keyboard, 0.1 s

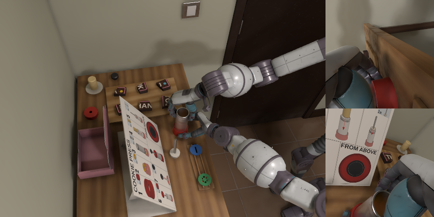R 78 1029 743, 0 100 -2, -94 1 35, 53, tips 22 15 154, 31 87 155, 6 89 155. L 88 1133 743, -86 50 6, -8 0 -100, 63, tips 21 -16 153, 30 -99 155, 6 -99 154. Base. Camera 2022, 0 80 60, 100 0 0

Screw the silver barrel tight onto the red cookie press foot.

R> s1 q11 z17 thumb 0 -2 0 index 0 8 0 middle 0 5 0 L> x15
